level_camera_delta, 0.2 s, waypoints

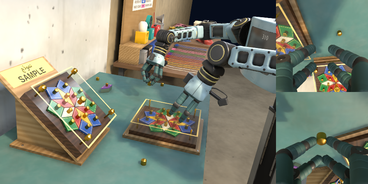R 92 413 1243, -27 91 -32, 76 0 -65, 13, tips 19 -15 131, 19 14 131, -19 7 129, -19 -7 128. L 164 349 771, -38 91 18, -44 0 -90, 20, tips 18 18 131, 19 -18 131, -19 -18 131, -19 18 131. Base. Camera 522, 4 36 93, 99 -10 0

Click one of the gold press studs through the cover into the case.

R499496433499500500487t500504499i500491497m500498499r500502499 L500500500500500500500t500500500i500499500m500500500r500499500
